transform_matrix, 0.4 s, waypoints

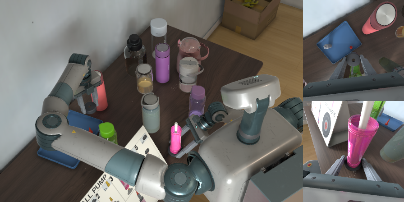R 408 12 767, 16 70 -69, 98 -22 0, 70. L 681 276 959, 0 0 -100, 14 -99 0, 53. Base. Camera -386 584 2245, 56 -32 -76, -53 -85 -3
right matrix: 0.150 0.976 0.156 0.408 0.677 -0.216 0.703 0.012 0.720 0.000 -0.694 0.767; gripper: 0.070
left matrix: 0.991 0.137 0.004 0.681 0.137 -0.991 0.002 0.276 0.004 -0.001 -1.000 0.959; gripper: 0.053
base: 0.000 0.000 0.000

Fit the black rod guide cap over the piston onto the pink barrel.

right matrix: 0.150 0.977 0.153 0.407 0.681 -0.214 0.701 0.012 0.717 -0.001 -0.697 0.765; gripper: 0.060
left matrix: 0.932 0.363 -0.007 0.570 0.363 -0.932 -0.002 0.170 -0.007 -0.001 -1.000 1.027; gripper: 0.043
